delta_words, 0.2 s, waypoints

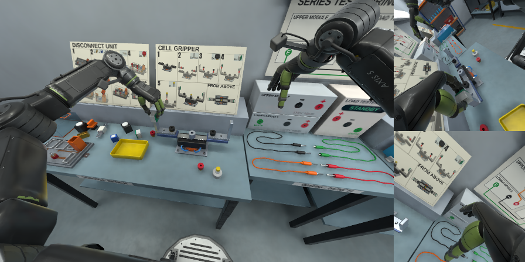R 275 229 414, 0 100 0, 14 0 99, 96, tips 15 -12 123, 21 106 124, 4 106 125, -13 107 122, -28 104 102. L -184 344 459, 2 100 2, -98 2 18, 20, tips 16 -28 124, 24 -64 125, 8 -63 125, -10 -43 56, -22 -42 51. Base. Camera 532, 0 70 72, 100 0 0

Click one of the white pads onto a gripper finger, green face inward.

R away 1 tipaway 0t500500500 L down 6 near 1 tipaway 0 close 15t502477492i498509497m498513494r500501500l501501501 B500500500
